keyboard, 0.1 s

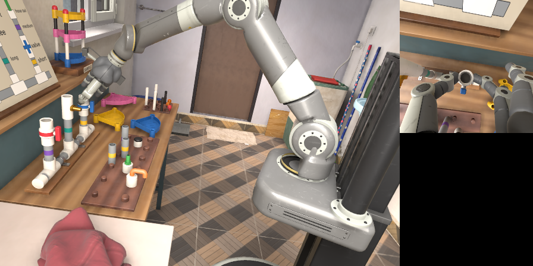R -362 372 984, -58 82 0, -7 -5 100, 25, tips 0 -27 175, 30 94 176, 0 22 177, -30 94 176. Base. Camera 544, 7 42 91, 99 -15 0

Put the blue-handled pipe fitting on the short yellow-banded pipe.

> f2 x15
